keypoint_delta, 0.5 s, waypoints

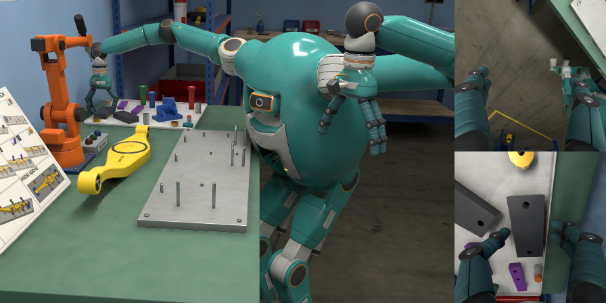R -496 500 1835, 1 100 1, -100 1 6, 66, tips 0 -42 146, 12 41 147, -12 41 147. L 263 296 913, 0 100 1, -58 -1 82, 126, tips 0 75 145, 12 -74 147, -12 -74 147. Base. Camera 1330, 1 34 94, 100 -3 0

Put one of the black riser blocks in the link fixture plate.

R504501500467500502533499498t500522496i500482498m500482498 L500500500 B500500500
